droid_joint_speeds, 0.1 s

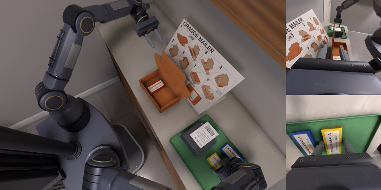R joints 43 44 10 75 -18 56 -111, 471 -486 21, 1 17 -99, -99 11 0, 63. L joints 1 54 -19 54 60 98 66, 598 120 250, -12 -93 -35, -99 11 4, 40. Torso joints 555. Base. Camera 231 -288 865, 21 35 -91, 78 -62 -6

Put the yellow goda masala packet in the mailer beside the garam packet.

[-0.01, -0.01, -0.01, 0.03, 0.00, -0.01, 0.02, 0.46, 0.00, 0.00, 0.00, 0.00, 0.00, 0.00, 0.00, 0.64, 0.000, 0.000, 0.000, 0.00]
